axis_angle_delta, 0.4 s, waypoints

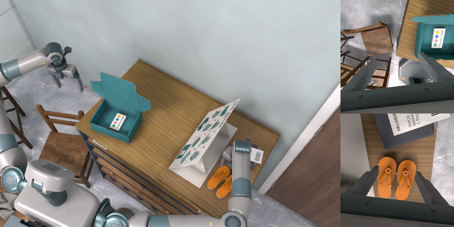R 549 -582 84, 0 0 -100, -38 -93 0, 95. L 581 325 268, 0 0 -100, 19 -98 0, 110. Base. Camera -100 -523 1544, 49 21 -85, 39 -92 0

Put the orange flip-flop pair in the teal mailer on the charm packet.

right position: -0.1 0.1 -4.2; rotation: 0.70 0.71 -0.04 0.4
left position: 0.0 -0.1 0.0
base: 0.0 0.0 0.0
